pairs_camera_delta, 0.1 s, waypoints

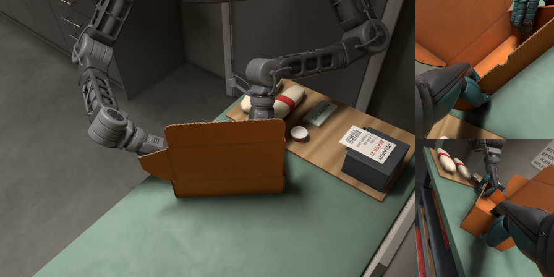R -82 77 967, 29 69 67, 96 -18 -23, 14, tips 15 37 122, 21 65 124, 4 67 123, -13 67 121. L 130 35 997, 8 63 77, 13 -77 62, 0, tips 16 -36 124, 21 -49 125, 5 -48 123, -13 -47 122. Base. Camera 1608, -8 -67 -74

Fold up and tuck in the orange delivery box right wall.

R: position x=+4 y=-3 z=-1 rotation rx=+0.0 ry=+0.1 rz=-0.2 grip=-14 thumb thumb_x=+4 thumb_y=+29 thumb_z=-14 index index_x=+0 index_y=-15 index_z=-5 middle middle_x=+0 middle_y=-6 middle_z=-2 ring ring_x=+1 ring_y=-3 ring_z=-1 | L: position x=+2 y=+4 z=+9 rotation rx=+0.1 ry=+0.5 rz=-0.3 thumb thumb_x=+4 thumb_y=-36 thumb_z=-18 index index_x=-2 index_y=+21 index_z=-11 middle middle_x=-1 middle_y=+4 middle_z=-3 ring ring_x=+0 ring_y=+0 ring_z=-1 | base forward=+0 left=+0 turn_left=+0.0
